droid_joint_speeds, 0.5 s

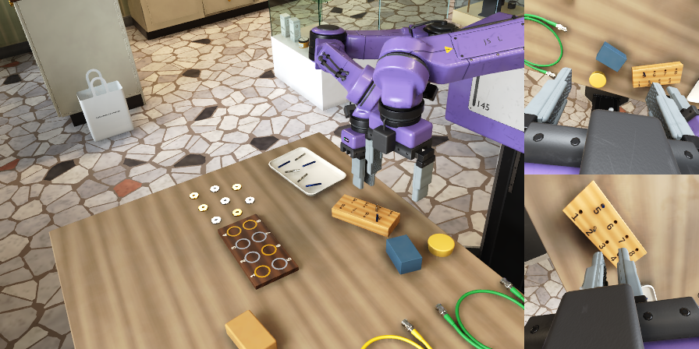R joints 97 41 93 109 59 106 135, 484 -94 99, 13 9 -99, 98 -17 11, 18. L joints 140 1 36 62 9 -103 63, 568 69 236, 0 0 -100, 0 -100 0, 94. Torso joints 623. Camera 1116 541 778, -41 -70 -59, -81 57 -10

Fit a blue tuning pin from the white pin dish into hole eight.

[0.26, -0.03, -0.32, 0.15, -0.28, 0.11, -0.42, 0.81, 0.00, 0.00, 0.00, 0.00, 0.00, 0.00, 0.00, 0.00, 0.000]
